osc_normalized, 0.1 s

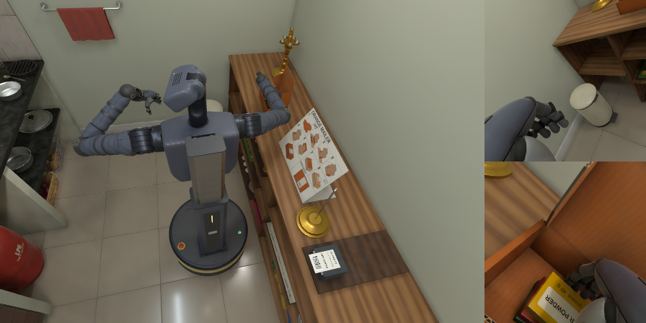R 565 -556 38, 1 0 -100, 3 -100 0, 72, tips 15 4 124, 21 89 125, 4 93 125, -13 89 122, -27 88 109. L 458 189 202, 8 -6 -99, -78 62 -10, 69, tips 15 -5 124, 21 -89 126, 4 -90 125, -13 -90 122, -27 -91 108. Base. Camera -687 74 1186, 56 -21 -80, -26 -96 7

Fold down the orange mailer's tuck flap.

[-0.003, 0.023, 0.119, -0.002, 0.000, 0.025, -0.47, 0.000, 0.000, 0.000, 0.000, 0.000, 0.000, 0.000, 0.000, 0.000, 0.000, 0.000, 0.000, 0.000, 0.000, 0.000, 0.000, 0.000, 0.000, 0.000, 0.000, 0.000, -0.45, 0.000, 0.000, 0.000, 0.000, 0.000, 0.000, 0.000, 0.000, 0.000, 0.000, 0.000, 0.000, 0.000, 0.000, 0.000, 0.000, 0.000, 0.000]
